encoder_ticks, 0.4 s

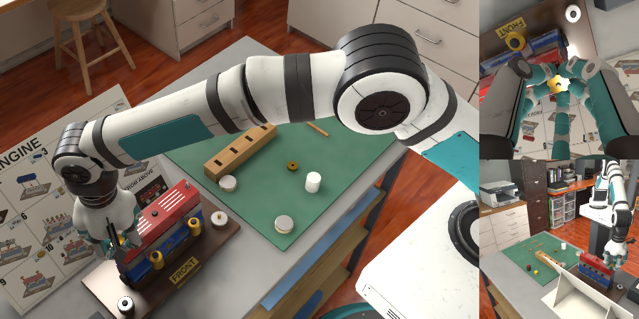R joints -47 44 74 0 62 27, 505 477 185, 0 0 -100, 94 35 0, 20, tips 0 -18 146, 15 -9 146, 11 14 146, -6 17 146, -18 -5 146. Torso joints 757. Base. Camera 43 588 951, 47 -41 -78, -65 -76 1
1515,2545,2891,2049,2752,2351,20,0,-18,146,15,-9,146,11,14,146,-6,17,146,-18,-5,146,757,0,0,2048

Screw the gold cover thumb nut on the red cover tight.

1516,2545,2890,2049,2753,2356,23,0,-19,147,16,-11,146,14,14,146,-6,19,146,-20,-3,146,757,0,0,2048
